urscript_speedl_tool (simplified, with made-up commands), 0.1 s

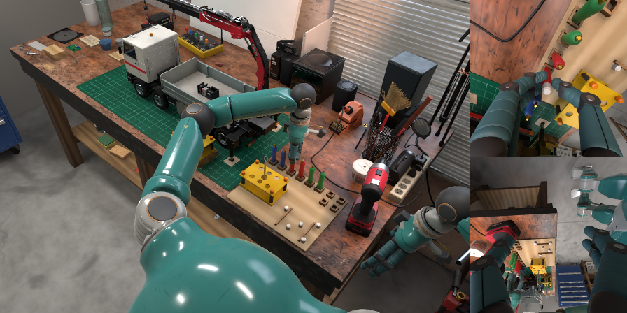R 341 746 478, -25 94 22, -67 0 -74, 110, tips 0 -64 146, 12 63 147, -12 63 147. L 188 830 872, 0 100 0, -28 0 -96, 7, tips 0 13 146, 12 -10 147, -12 -12 148. Base. Camera 1735, 0 69 73, 100 0 0

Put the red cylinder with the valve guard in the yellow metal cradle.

right: speedl(in_tool([0.000, 0.000, 0.000, 0.00, 0.00, 0.00]), a=5)
right: rq_move(33)
right: set_thumb([0.000, 0.000, 0.000])
right: set_index([0.000, 0.000, 0.000])
right: set_middle([0.000, 0.000, 0.000])
left: speedl(in_tool([0.000, 0.001, -0.014, 0.00, 0.00, 0.00]), a=5)
left: rq_move(255)
left: set_thumb([0.000, -0.026, -0.008])
left: set_index([0.000, 0.000, 0.000])
left: set_middle([0.000, 0.013, -0.009])
set_base([0.000, 0.000, 0.00])
